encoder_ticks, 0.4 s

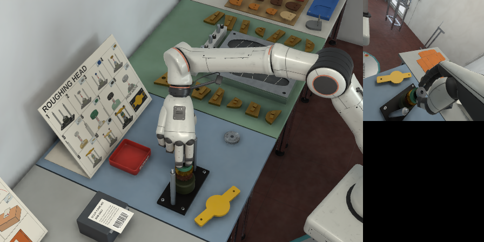R joints -21 35 74 2 104 -150, 558 314 175, 2 1 -100, -65 76 0, 28, tips 20 43 176, 34 93 178, 8 92 178, -15 61 79, -31 59 72. Torso joints 472. Base. Camera -92 1006 1350, 47 -49 -73, -72 -69 0
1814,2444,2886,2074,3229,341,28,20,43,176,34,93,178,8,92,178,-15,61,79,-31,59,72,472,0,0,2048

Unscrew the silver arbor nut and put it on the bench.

1793,2516,2764,1930,3416,163,14,22,57,172,33,84,176,8,86,176,-14,61,79,-30,59,72,473,0,0,2048
